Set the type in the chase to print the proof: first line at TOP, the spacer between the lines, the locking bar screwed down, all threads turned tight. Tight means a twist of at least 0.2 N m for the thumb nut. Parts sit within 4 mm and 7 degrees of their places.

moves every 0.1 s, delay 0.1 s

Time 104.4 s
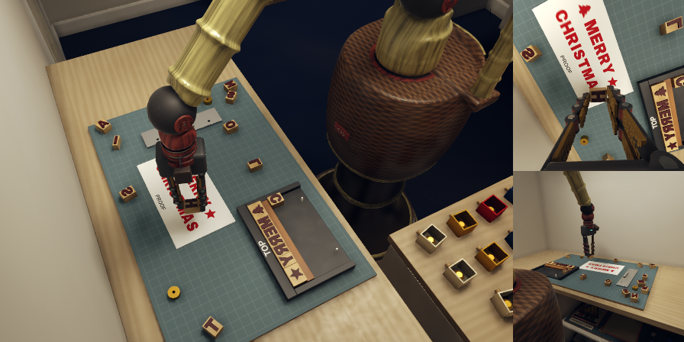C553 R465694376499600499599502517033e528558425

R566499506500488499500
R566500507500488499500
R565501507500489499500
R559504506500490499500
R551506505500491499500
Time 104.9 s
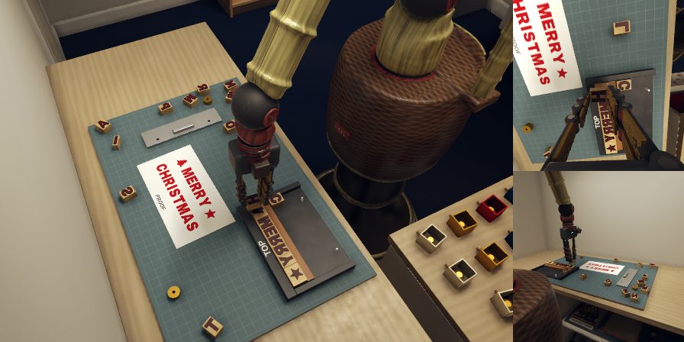C553 R496695379498600499593502536033e547546427

R536508504500493498500
R522509503500496498500
R509506502500498499500
hold
hold
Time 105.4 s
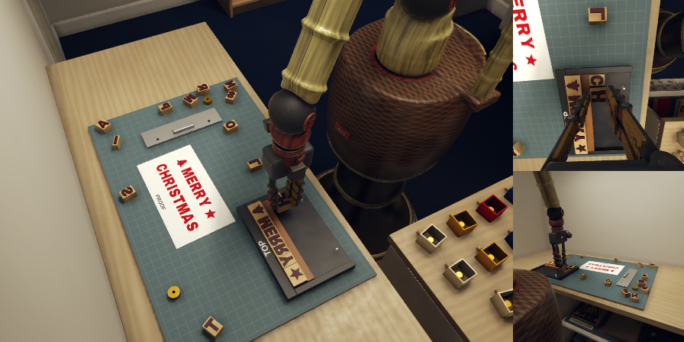C553 R513699381500600499589501546033e553544426

hold
R501500500
R501502499
R501505500
R501508501
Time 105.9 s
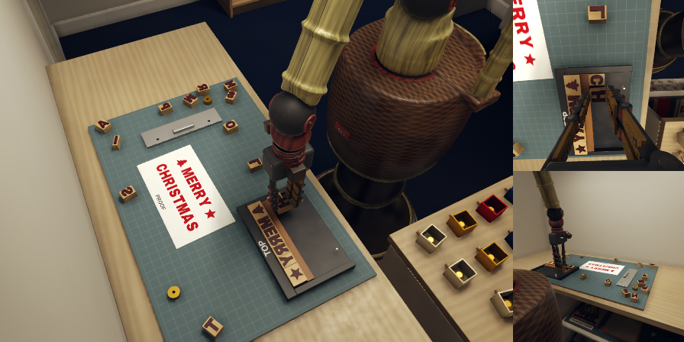C553 R514700380500600500589501545033e553545426

R501510501499500500500
R500510501
R499507502
R499504502
R498501502
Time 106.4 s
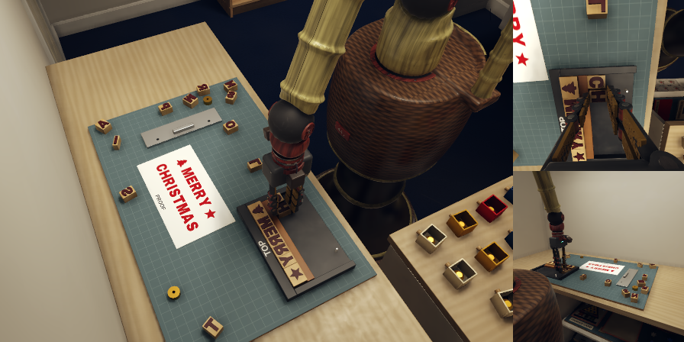C553 R514705380500600499589500545033e551548424

R497502502500500500510
R497502502500500500507
hold
hold
hold
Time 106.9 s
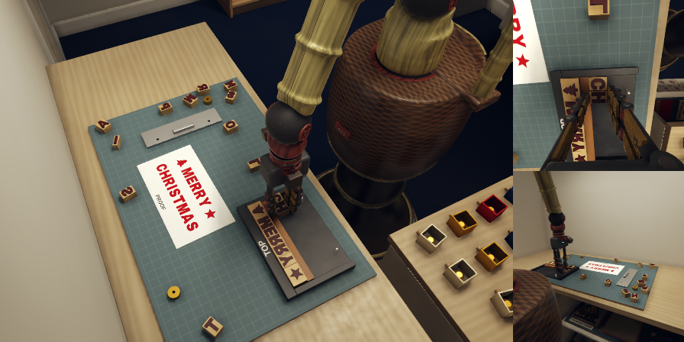C553 R513706380500600499589500545040e550549423

hold
hold
hold
hold
R500491501
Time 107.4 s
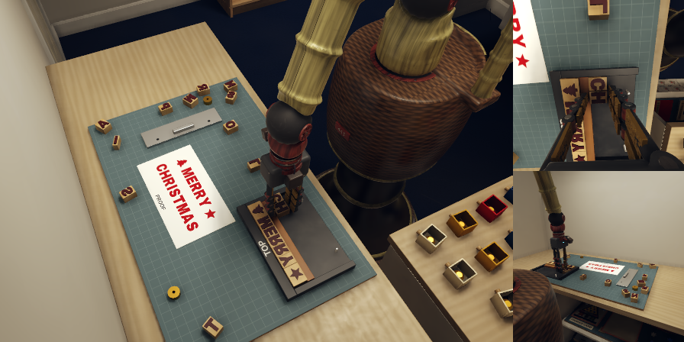C553 R513706380500600499589500545040e550549423

R500483502
R497482507500505501500
R494486514500511500500
R488490526500522500500
R482492537500532500500
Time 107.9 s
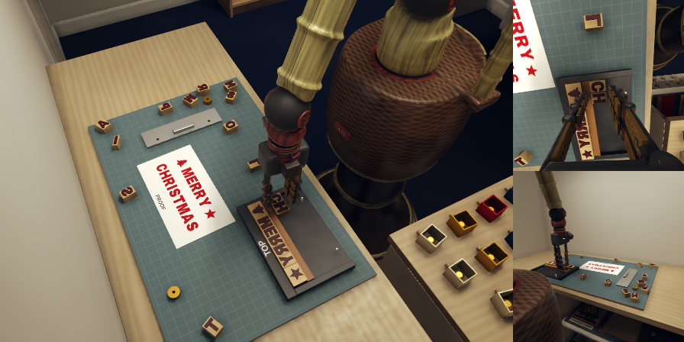C553 R511700384499600499594501535040e552545427

R477494548500541500500
R474494554500546500500
R473495556501548500500
R473496556501549500500
R472497556501549500500
